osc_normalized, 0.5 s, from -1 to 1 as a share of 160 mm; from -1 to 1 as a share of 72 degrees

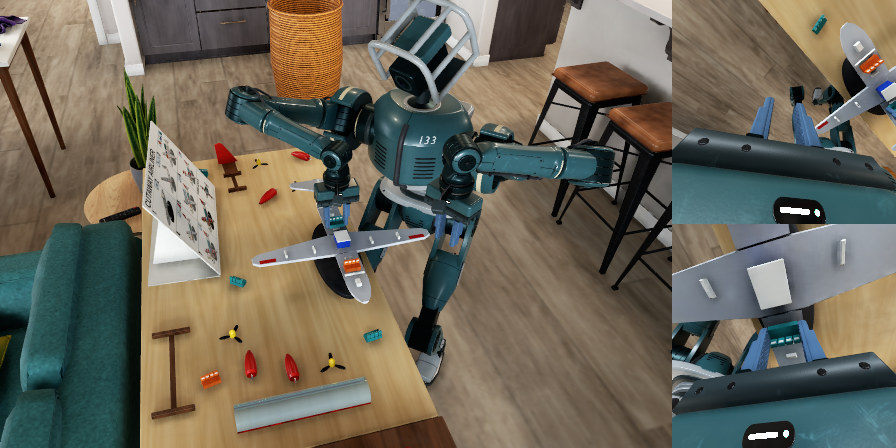R 313 -99 128, 0 0 -100, 71 -71 0, 39. L 404 230 287, 1 0 -100, -26 -96 0, 29. Base. Camera 1310 477 1069, -67 -39 -64, -50 86 1

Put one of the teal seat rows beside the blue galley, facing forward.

[0.000, 0.000, -0.044, 0.000, 0.000, 0.000, 0.49, 0.000, 0.000, 0.000, 0.000, 0.000, 0.000, 0.48, 0.000, 0.000, 0.000]
